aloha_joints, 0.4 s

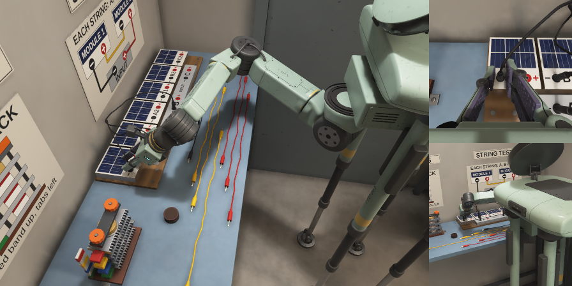R joints 39 104 -85 112 -118 80 81, 823 134 70, 69 -4 -72, -5 -100 0, 18. Torso joints 574. Camera 499 699 806, 8 -67 -74, -99 -12 -1
[0.683, 1.821, -1.486, 1.957, -2.060, 1.396, 1.409, 0.15, 0.574]

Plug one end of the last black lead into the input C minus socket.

[0.696, 1.853, -1.459, 1.962, -2.014, 1.398, 1.394, 0.17, 0.573]
